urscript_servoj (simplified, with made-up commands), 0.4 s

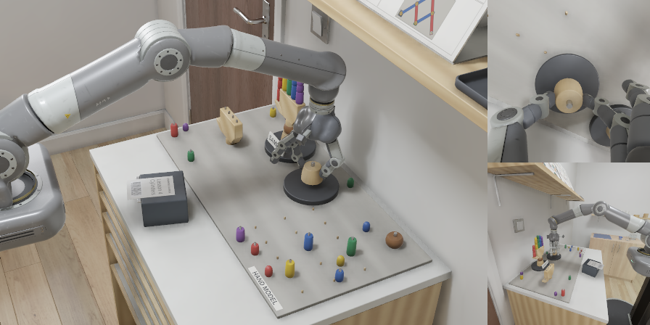R joints 2 60 1 53 -21 81 -149, 785 -5 82, -3 5 -100, -55 83 6, 40, tips 0 -33 175, 30 96 176, 0 30 177, -30 95 176. Torso joints 734. Base. Camera 100 -1262 1127, 30 75 -59, 93 -37 0
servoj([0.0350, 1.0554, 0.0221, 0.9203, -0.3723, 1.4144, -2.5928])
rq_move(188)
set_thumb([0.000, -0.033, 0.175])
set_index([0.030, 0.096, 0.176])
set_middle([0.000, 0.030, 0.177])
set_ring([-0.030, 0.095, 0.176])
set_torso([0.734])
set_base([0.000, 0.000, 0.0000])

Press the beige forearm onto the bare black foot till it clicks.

servoj([0.0347, 1.0695, 0.0242, 0.9204, -0.3683, 1.3972, -2.5848])
rq_move(213)
set_thumb([0.000, -0.004, 0.165])
set_index([0.030, 0.095, 0.176])
set_middle([0.000, -0.013, 0.157])
set_ring([-0.030, 0.094, 0.176])
set_base([0.000, 0.000, -0.0001])
